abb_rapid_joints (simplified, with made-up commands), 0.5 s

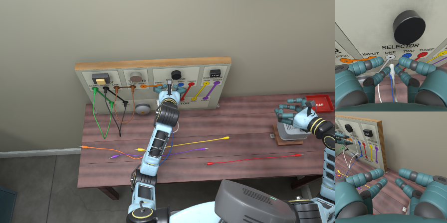R joints 5 44 31 134 76 -79 85, 472 -294 1139, 79 45 -42, 50 -87 0, 25, tips 19 -21 109, 19 21 110, -19 17 131, -19 -17 131. L joints 34 5 -20 113 1 -87 107, 615 121 1072, 85 -10 -52, -11 -99 1, 25, tips 19 20 109, 19 -21 109, -19 -8 131, -19 14 134. Torso joints 687. Base. Camera 29 167 1996, 46 -3 -89, -6 -100 0
T_ROB_R: MoveAbsJ [5.4,44.1,30.7,134.0,76.0,-79.0,85.3], v10, fine, tool0;
T_ROB_R: g_MoveTo 24.9;
T_ROB_R: Set_thumb [18.6,-20.6,109.2];
T_ROB_R: Set_index [18.6,20.5,109.5];
T_ROB_R: Set_middle [-18.6,17.1,131.0];
T_ROB_R: Set_ring [-18.6,-16.6,131.0];
T_ROB_L: MoveAbsJ [34.3,4.7,-19.7,112.8,1.4,-86.6,106.8], v10, fine, tool0;
T_ROB_L: g_MoveTo 25.3;
T_ROB_L: Set_thumb [18.6,20.4,109.4];
T_ROB_L: Set_index [18.6,-21.1,109.4];
T_ROB_L: Set_middle [-18.6,-8.2,130.9];
T_ROB_L: Set_ring [-18.6,14.1,133.8];
Set_torso [687.2];
Set_base [0.0,0.0,0.0];

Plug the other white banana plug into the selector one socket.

T_ROB_R: g_MoveTo 25.1;
T_ROB_R: Set_thumb [18.6,-21.0,108.9];
T_ROB_R: Set_index [18.6,20.5,109.7];
T_ROB_R: Set_middle [-18.6,17.8,130.6];
T_ROB_L: MoveAbsJ [36.0,4.2,-19.4,109.6,1.7,-85.3,106.3], v30, fine, tool0;
T_ROB_L: g_MoveTo 25.2;
T_ROB_L: Set_thumb [18.6,19.9,108.8];
T_ROB_L: Set_index [18.6,-21.3,109.5];
T_ROB_L: Set_middle [-18.6,3.9,125.5];
T_ROB_L: Set_ring [-18.6,0.9,129.1];
Set_base [0.1,0.0,0.0];
